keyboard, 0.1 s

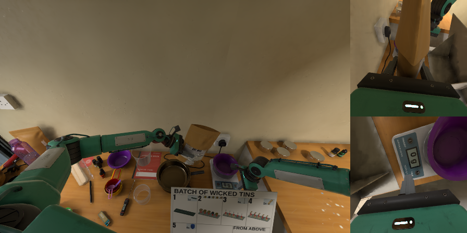R 346 748 335, -14 99 2, 16 0 99, 0. L 90 606 464, 87 50 -6, -7 0 -100, 59. Base. Head 18 38. Camera 827, 0 62 79, 100 0 0

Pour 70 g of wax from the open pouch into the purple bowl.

L> d15 f1 w3 j3 x9
